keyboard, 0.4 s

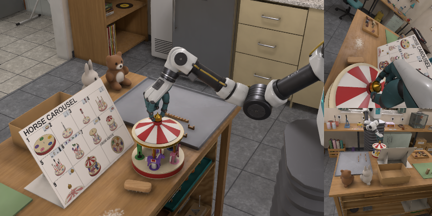R -16 848 1279, 0 100 0, -80 0 -60, 12, tips 14 28 124, 15 67 125, 6 44 68, -10 40 60, -21 40 55. Base. Camera 1860, 0 54 84, 100 0 0

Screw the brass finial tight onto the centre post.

> e42 x12 middle 0 1 -4 ring 0 1 -1 little -1 1 -3
